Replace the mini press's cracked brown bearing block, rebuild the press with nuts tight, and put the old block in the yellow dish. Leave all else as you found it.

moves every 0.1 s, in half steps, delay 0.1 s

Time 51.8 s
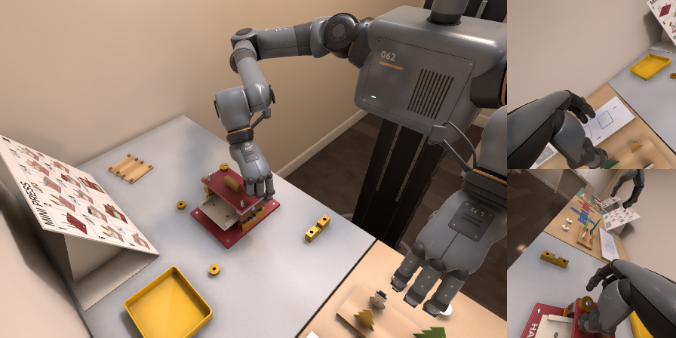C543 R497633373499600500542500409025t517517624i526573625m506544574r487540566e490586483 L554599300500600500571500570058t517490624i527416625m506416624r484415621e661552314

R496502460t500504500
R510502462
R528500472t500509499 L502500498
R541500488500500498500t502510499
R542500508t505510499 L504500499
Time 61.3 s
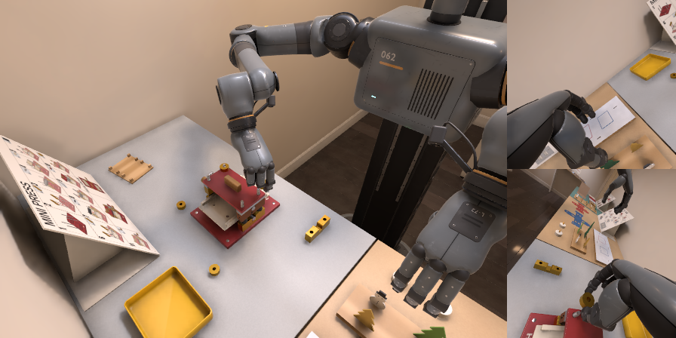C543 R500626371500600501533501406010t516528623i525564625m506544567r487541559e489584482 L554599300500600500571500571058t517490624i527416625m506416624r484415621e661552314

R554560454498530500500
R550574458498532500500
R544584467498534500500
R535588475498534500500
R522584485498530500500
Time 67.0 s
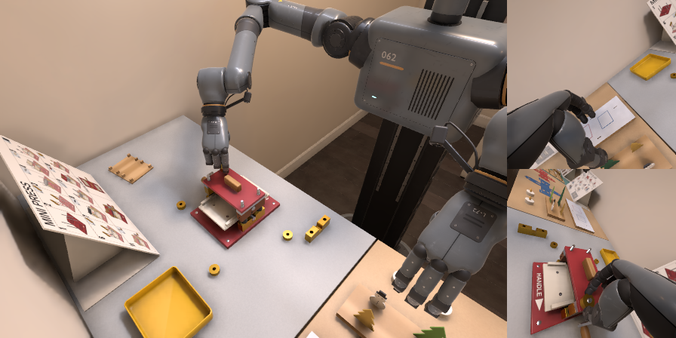C543 R473633399500600500511500401007t513530623i525562624m506544568r487540561e500570503 L555599300500600500571500571058t517490624i527416625m506416624r484415621e661551314

R498502498500436500500t508529488m500500497r500501497
R500504498500436500500
R500504498502438500500
R499504496502438500500t508529488m500501498r500501499
R499504496502436500500
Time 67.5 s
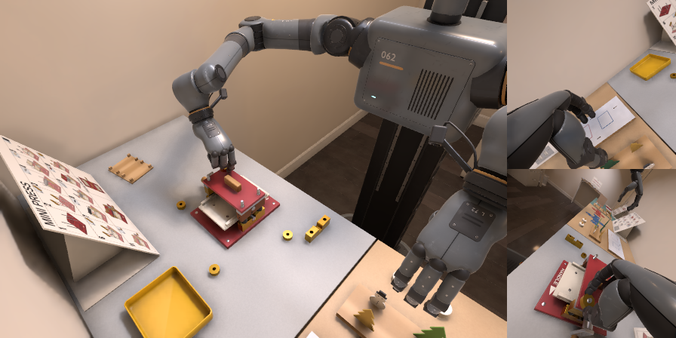C543 R473633399500600500564500423007t514529623i525562624m506544565r487541557e494584492 L555599300500600500571500570058t517490624i527416625m506416624r484415621e661551314

R501504496502440500500
R501504496502462500500 L500500498
hold
hold
Rt509531488r500501500
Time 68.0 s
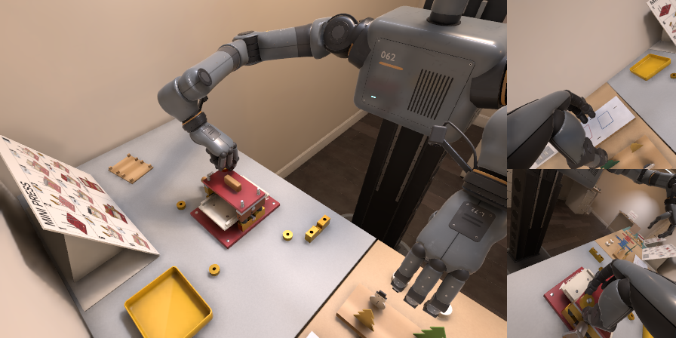C543 R474633399500600500586500450008t514529623i525561624m506545564r487542557e491587485 L554599300500600500571500570058t517490624i527416625m506416624r484415621e661551314

Rt507524492i498477490
Rt502508498i499492497r500500499
Rt500499500i500501500r500499500
Rt500499500i500501500
R498502498t500499500i500502500
R498502500t500499500i500503500 L498502500
Rt501495500i501506501m500500502r500500502
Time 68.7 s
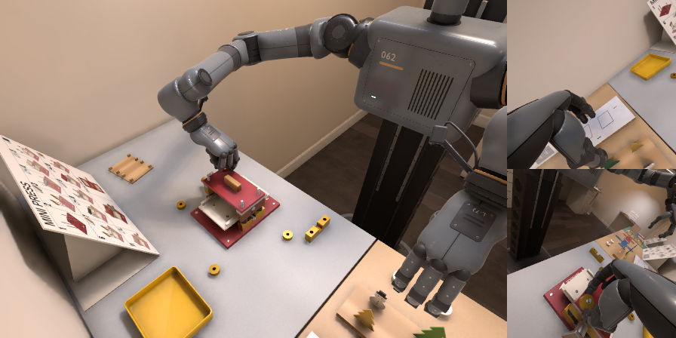C543 R474633398500600501586500450012t514526623i525563624m506545564r487542557e491587485 L555599300500600500571500571058t517490624i527416625m506416624r484415621e661551314

Rt502492500i501511501m500499505r500499505
Rt502495500i501513501m500498507r500498506
Ri501512500m500499507r500499506
Ri501509500m500500506r500500505
hold
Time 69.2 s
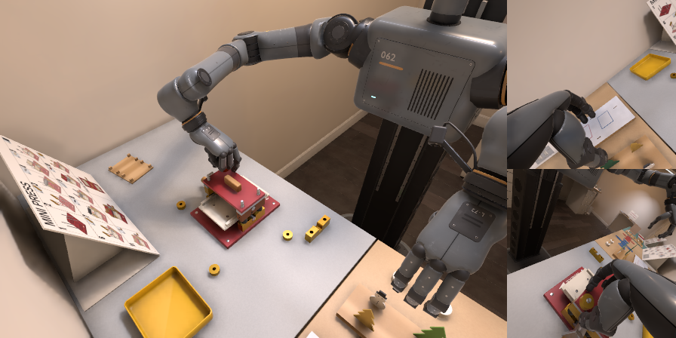C543 R474633398500600500586500450024t516519623i526575624m506543572r487540564e491587485 L555599300500600500571500571058t517490624i527416625m506416624r484415621e661551314

Rr500500502
Ri500502501m500500501
Ri500501501
Ri500500501
R500504500i500500501
Ri500499501
R508506499i500499500
R513508494i500499500
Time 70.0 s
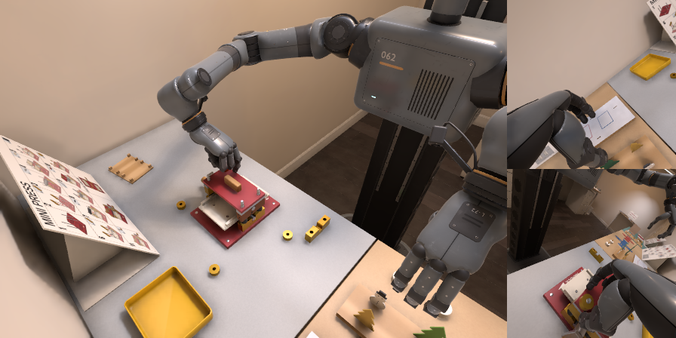C543 R474633398500600500586500450023t516519623i526574625m506544575r487540566e491587485 L555599300500600500571500571058t517490624i527416625m506416624r484415621e661551314

R513508480i500501500
R511506466i500502501
R519506463i500504501 L500500498
R530506471t500505500
R539506490t501507500
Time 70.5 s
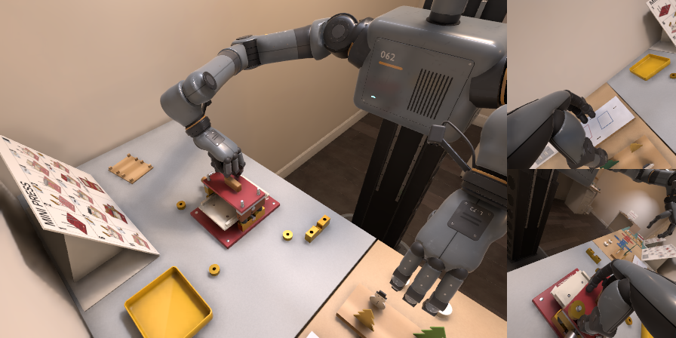C543 R478633392500600500586500450025t515515623i526570625m506544575r487540566e490590481 L554599300500600500571500570058t517490624i527416625m506416624r484415621e661551314

R540506512t503507500i501506500
R527506530t504506500i501507500
R508506543
R484504541t504499501i500499500
R468504527t504496501i500497500
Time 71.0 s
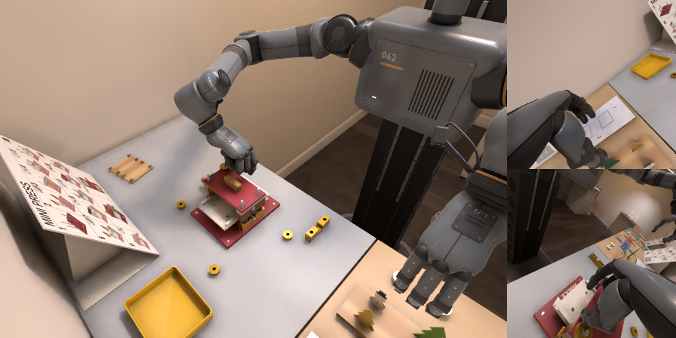C543 R483633398500600500587500450015t518528623i526576625m506544575r487540566e492587488 L555599300500600500571500571058t517490624i527416625m506416624r484415621e661551314

R460504506t501492501
R459502486t498489501 L496502499
R471502470t494488501i500499500
R482502458498500502500t489484502
R499502456t483482502 L495504495
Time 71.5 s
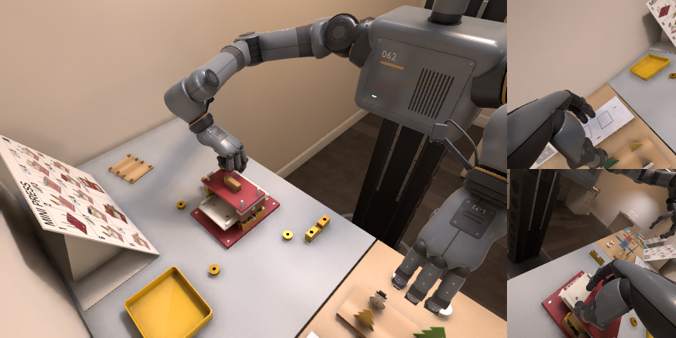C543 R478633397501600502586500449016t534526622i526573625m506544575r487540566e491589484 L555598301500600499571501570058t517490624i527416625m506416624r484415621e661551314

R512502458t478484502 L495506491
R520502471t474488501e497496496 L496506488
R520502487t472494499
R511502504496494501500t471501498 L497506490
R497502519t473507498
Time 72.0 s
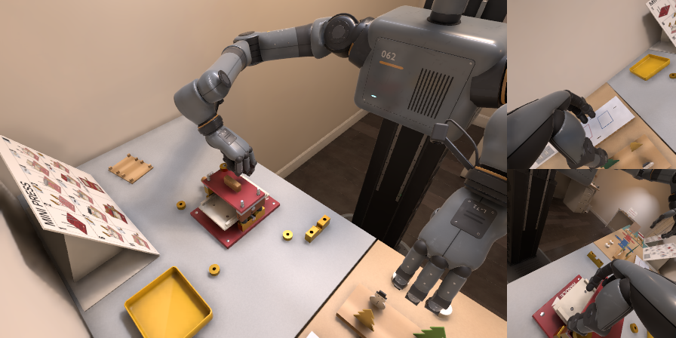C543 R484633396500600502585501448036t525506624i526573625m506544575r487540566e492588487 L555598300500600500571500570058t517490624i527416625m506416624r484415621e662551314

R479502519t477510498 L495504497
R464502514t483509498 L493502497
R455502497498496500500t486506498
R454502479 L491504495
R464500461t484494499
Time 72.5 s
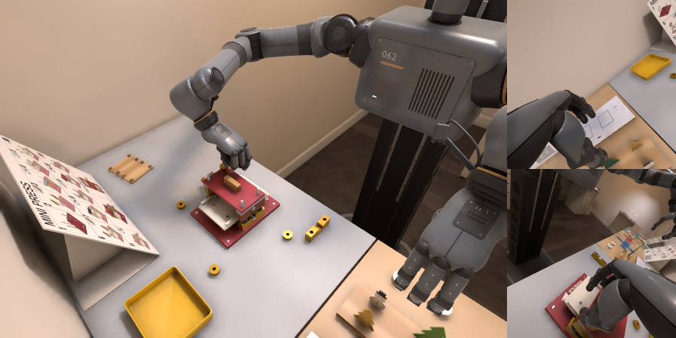C543 R479633400501600502586500449013t522529622i526573625m506544575r487540566e492587487 L555598301500600499571501571058t517490624i527416625m506416624r484415621e661551314

R476500447t481489500
R494500444t478486500
R508500446t477485500 L494508487
R516502461t474488499 L496508486
R519502479 L496508486
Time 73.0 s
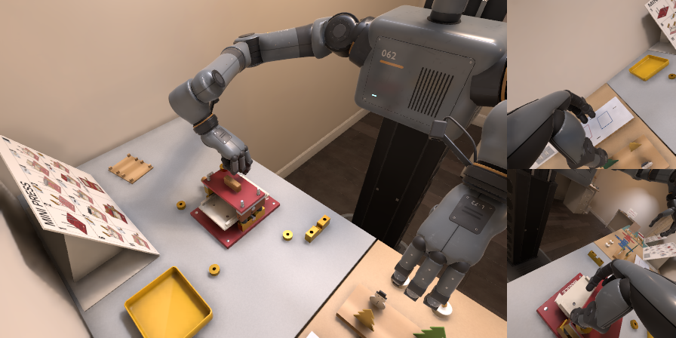C543 R483633395501600502585501447031t530511624i526573625m506544575r487540566e491589484 L555598301500600499571501570058t517490624i527416625m506416624r484415621e661551314

R508502501t474501499
R496500515t477506499
R478500517t481509498
R464502514t483509497 L495504497
R455502499t485505497 L493504497
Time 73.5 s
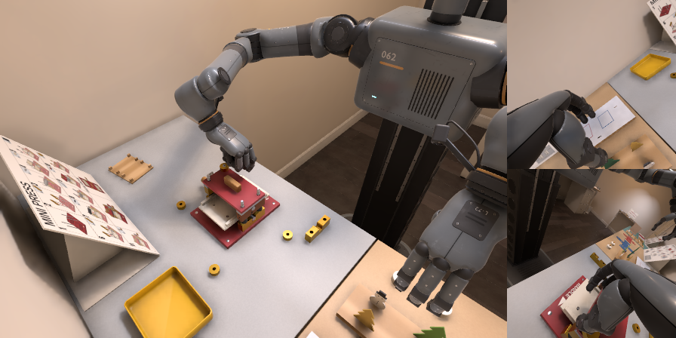C543 R482633400500600501586500449021t518521623i526573625m506544575r487540566e493587489 L555598300500600500571500571058t517490624i527416625m506416624r484415621e662551314

R455502481
R464500459
R478498447t481488500 L493504493
R494498444t478485501
R508500446t477485501 L494508487
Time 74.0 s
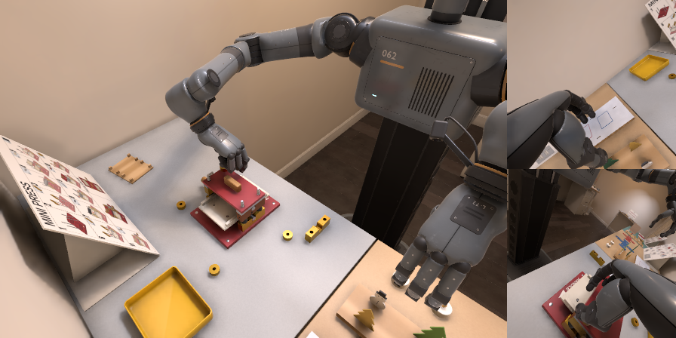C543 R480633397501600502585500448019t530523623i526573625m506544575r487540566e491590484 L555598302500600499571501570058t517490624i527416625m506416624r484415621e661551314

R516500461t475488500e497498494
R517502479 L496508486
R508502501
R496500515t477505498
R479500519t480508498 L495504495
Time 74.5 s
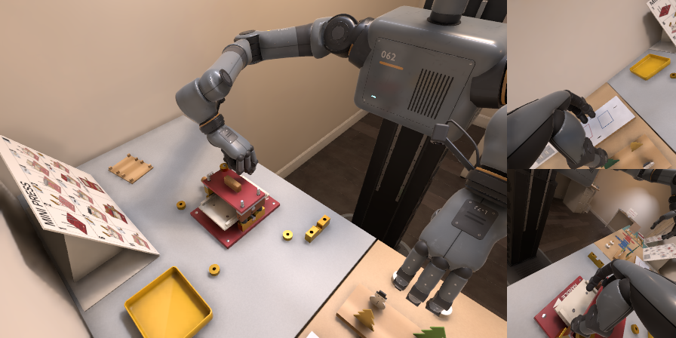C543 R484633398500600501585501448031t520510624i526573625m506544575r487540566e492587488 L555598300500600500571500571058t517490624i527416625m506416624r484415621e662551314

R464502514t483507498 L493504497
R455502499498496500500t486505498
R457502480
R465502459
R488502447t489501498
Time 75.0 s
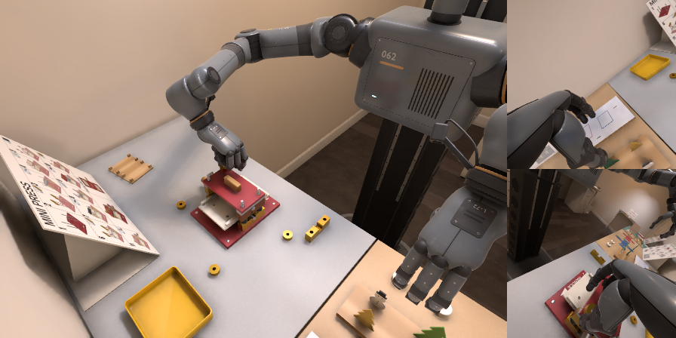C543 R476633398500600500586500449025t506517623i526574625m506544575r487540566e491588485 L554598301500600499571500571058t517490624i527416625m506416624r484415621e661551314

R514498457t502502500
R522496460t504504500
R529500475t511510500i500494499 L499504492
R528500498t512517499i499486497m500500497r500500497
R519500521t510523496i498480494
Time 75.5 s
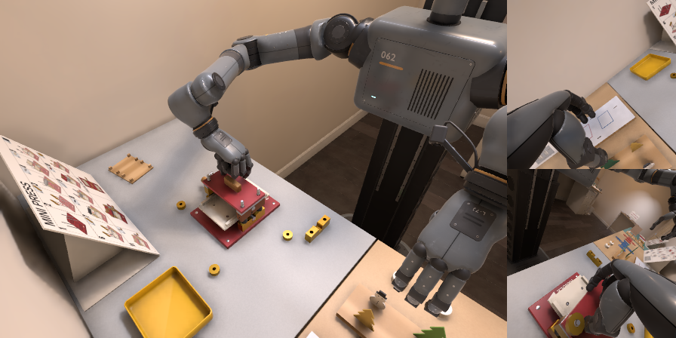C543 R483633392500600501587501450016t513523622i525568624m506544574r487540566e491589483 L555599299500600500571500571058t517490624i527416625m506416624r484415621e662551314

R506500540t505514498i499489497m500500497r500500497 L499498504
R486498539t501488502i501513503m500500503r500500503
R470500527m500500503r500500503 L496498503
R464502503
R461502484t497486502 L499502496
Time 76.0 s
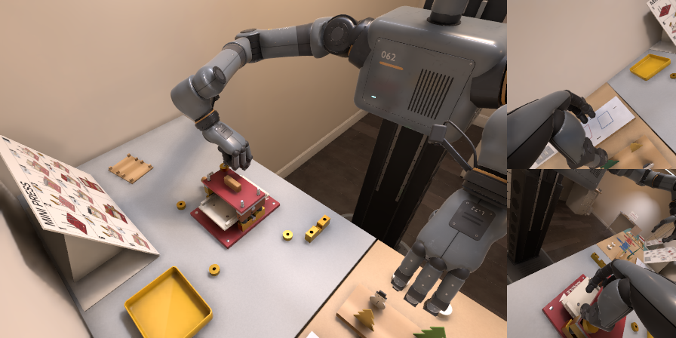C543 R480633400500600500586500450014t522527622i526572625m506544575r487540566e492587488 L555598300500600500571500571058t517490624i527416625m506416624r484415621e661552314

R473502466t494488501
R489502455t492491501
R514500457t493498500 L501502496
R526496460t495503500i500498500e496502484
R532498473t497508499e501496504 L503504491
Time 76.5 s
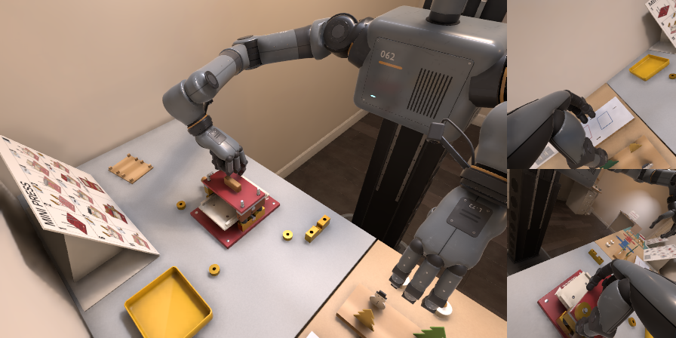C543 R479633394500600501587500450038t512504624i526575625m506544575r487540566e491590482 L554598301500600499571500570058t517490624i527416625m506416624r484415621e661551314

R533498493t501515500e505492519
R527498516498502500500t507519500i500498500
R516498538t509518500 L502498502
R493500546t509512500i500501500 L499496508
R469502537t508502500i500501500 L495496509
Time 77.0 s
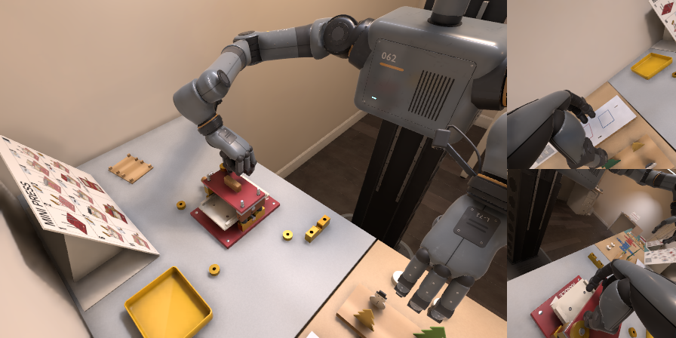C543 R483633397499600500587501451012t514530622i526572625m506544575r487540566e492587488 L556599299500600500571500571058t517490624i527416625m506416624r484415621e662551314

R457504512t506495501
R454506491t504489502 L494502499
R459502486t498483504
R464498489t495479504 L497502496
R474498492t488481503 L497502496
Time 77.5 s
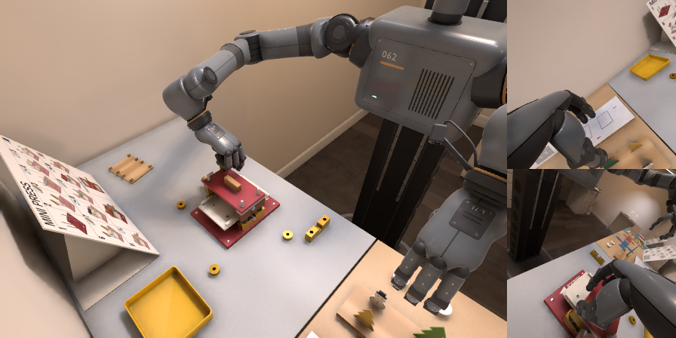C543 R474632399500600500586500449020t524522624i526573625m506544575r487540566e491588486 L554598301500600500571500570058t517490624i527416625m506416624r484415621e661551314

R493502493t492491500 L499502496
Rt496500500
Rt499504500
Rt500505500
R498500502
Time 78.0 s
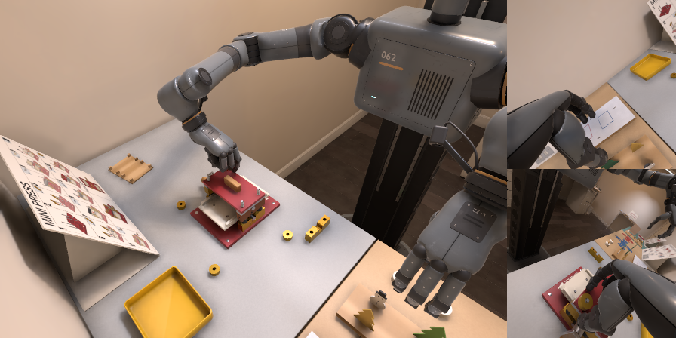C543 R474632398500600500587500450024t517518624i526573625m506544575r487540566e491588484 L555599300500600500571500571058t517490624i527416625m506416624r484415621e661551314

R502502502 L496502501
R512504500
R517504491
R512504474 L502498500
R515504463
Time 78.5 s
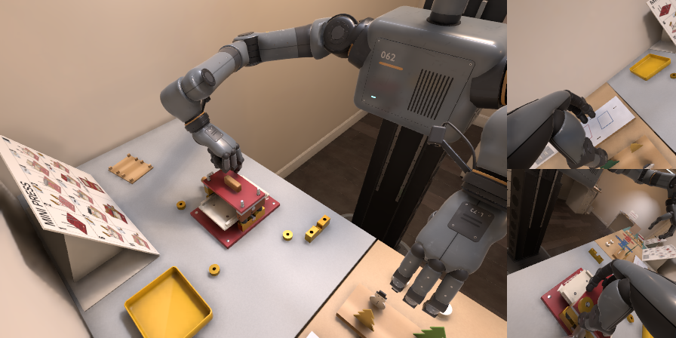C543 R476633396500600500586500450026t517516624i526572625m506544575r487540566e491589484 L554599300500600500571500570058t517490624i527416625m506416624r484415621e661551314

R525504466
R536504481t500506499 L501502496
R541502502t501508499i500503501
R534502523t503508499i500504501
R518502540i500504501
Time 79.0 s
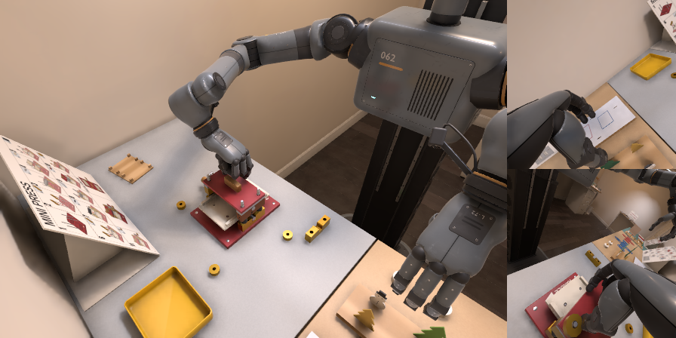C543 R483633393500600500587500450020t514522623i526573625m506544575r487540566e491590484 L555599299500600500571500571058t517490624i527416625m506416624r484415621e661551314

R494502543t505501500i500501500 L499498504
R475504534t504497501i500499500
R462504516t503494501
R457504496t500490502e491498481
R464502477t496489502
